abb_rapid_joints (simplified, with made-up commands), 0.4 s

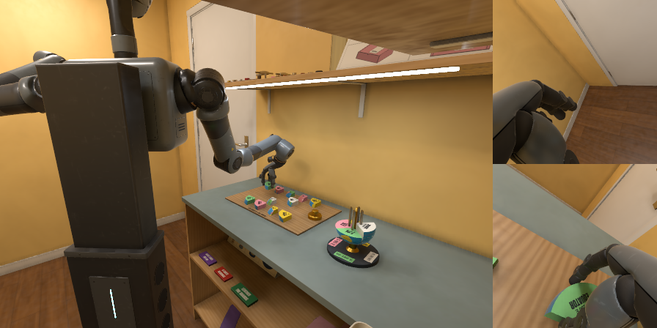R joints 26 5 43 75 19 -87 -67, 545 -422 71, -7 -1 -100, 83 56 -6, 76, tips 16 27 125, 27 86 125, 6 153 101, -16 86 122. L joints -31 75 55 131 84 -82 23, 416 443 463, 0 -1 -100, -100 -1 0, 96, tips 17 13 122, 29 -106 123, 6 -107 125, -18 -107 121. Torso joints 805. Base. Camera -666 -384 495, 97 7 -25, 6 -100 -1
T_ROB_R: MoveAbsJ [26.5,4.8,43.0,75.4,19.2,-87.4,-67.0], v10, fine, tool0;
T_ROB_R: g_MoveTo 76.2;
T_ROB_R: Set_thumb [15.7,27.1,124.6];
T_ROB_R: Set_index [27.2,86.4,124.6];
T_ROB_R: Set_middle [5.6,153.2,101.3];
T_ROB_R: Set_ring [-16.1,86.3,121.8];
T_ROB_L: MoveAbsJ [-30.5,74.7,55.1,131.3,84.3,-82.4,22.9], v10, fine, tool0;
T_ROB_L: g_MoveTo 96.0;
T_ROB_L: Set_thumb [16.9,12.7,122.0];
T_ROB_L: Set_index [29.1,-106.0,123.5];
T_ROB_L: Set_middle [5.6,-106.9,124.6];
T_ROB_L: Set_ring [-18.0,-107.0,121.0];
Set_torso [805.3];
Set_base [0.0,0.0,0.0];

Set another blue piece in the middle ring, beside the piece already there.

T_ROB_R: MoveAbsJ [25.0,4.9,43.6,78.2,20.5,-90.2,-68.7], v40, fine, tool0;
T_ROB_R: g_MoveTo 61.0;
T_ROB_R: Set_thumb [16.8,33.0,123.4];
T_ROB_R: Set_index [26.3,80.1,124.5];
T_ROB_R: Set_middle [5.6,153.3,101.2];
T_ROB_R: Set_ring [-16.1,85.6,121.9];
T_ROB_L: MoveAbsJ [-30.5,74.6,55.3,131.5,84.3,-82.5,22.9], v10, fine, tool0;
Set_base [-0.1,0.0,0.0];
